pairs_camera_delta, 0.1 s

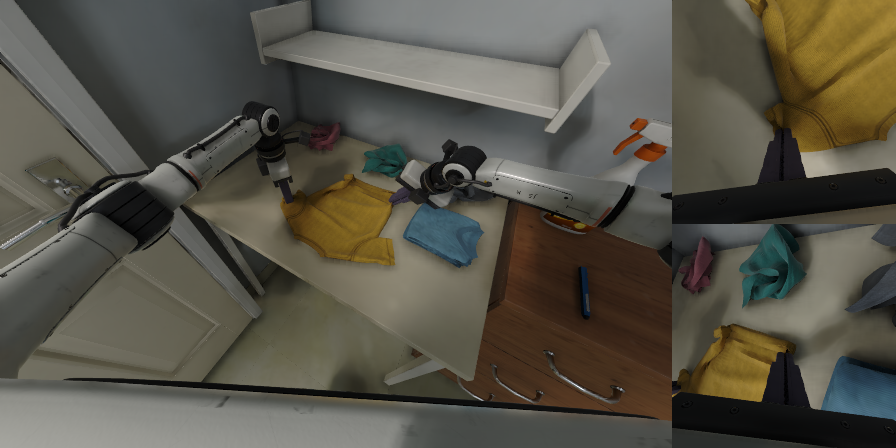R 178 -74 677, -26 14 96, 82 55 15, 2. L -147 -81 695, 5 55 83, 37 76 -53, 2. Base. Head 3 52. Camera 1308, 0 -62 -78

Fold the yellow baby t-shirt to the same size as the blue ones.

R: position x=+0 y=+0 z=+0 grip=+1 | L: position x=-3 y=+0 z=-3 rotation rx=+0.0 ry=-0.6 rz=-0.8 grip=+1 | base forward=+0 left=+0 turn_left=+0.0 | head pan=+0.1 tilt=-0.1
